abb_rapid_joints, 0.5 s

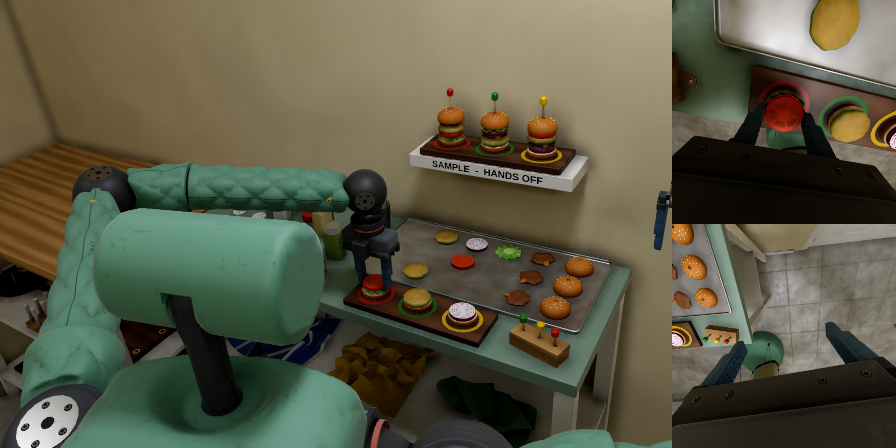R joints 144 88 -118 114 -77 112 -136, 548 -595 237, 0 0 -100, -26 -97 0, 110. L joints 103 26 -100 107 -81 82 -123, 697 -36 54, 0 0 -100, -38 -92 0, 51. Torso joints 532. Camera -365 -278 817, 83 24 -49, 21 -97 -12
T_ROB_R: MoveAbsJ [143.9,87.5,-118.5,114.5,-77.3,111.6,-136.4], vmax, fine, tool0;
T_ROB_R: g_MoveTo 110.0;
T_ROB_L: MoveAbsJ [103.0,26.2,-100.4,107.3,-80.5,81.9,-123.2], vmax, fine, tool0;
T_ROB_L: g_MoveTo 51.3;
Set_torso [532.4];

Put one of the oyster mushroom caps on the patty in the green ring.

T_ROB_R: MoveAbsJ [143.9,87.6,-118.5,114.5,-77.3,111.6,-136.4], vmax, fine, tool0;
T_ROB_L: MoveAbsJ [103.9,25.8,-99.5,106.8,-79.5,82.9,-123.5], vmax, fine, tool0;
T_ROB_L: g_MoveTo 68.3;
